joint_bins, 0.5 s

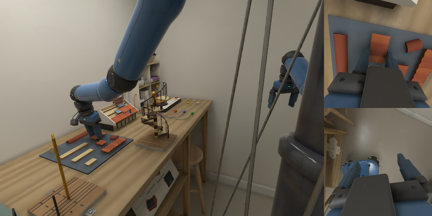R joints 17 3 111 0 -104 -17, 462 -332 952, 16 -5 -99, -1 -100 5, 94. L joints 48 34 47 12 -78 -80, 482 591 850, 18 -10 -98, -51 -86 0, 41. Torso joints 777. Base. Camera -343 295 1235, 95 -5 -31, -6 -100 -4

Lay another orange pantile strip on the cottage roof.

128 128 128 128 128 128 255 128 121 156 127 109 132 85 128 128 128 128
